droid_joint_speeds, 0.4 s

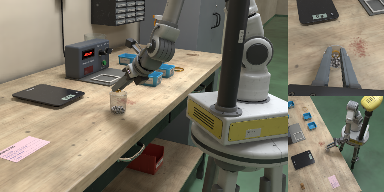R joints -69 22 17 143 -104 49 -24, 218 360 90, 70 30 -65, 40 -92 1, 18. Torso joints 326. Camera -816 672 427, 88 -35 -32, -35 -94 4

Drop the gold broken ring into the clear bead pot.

[0.01, -0.01, 0.00, 0.01, -0.02, -0.01, 0.02, 0.50, 0.000]
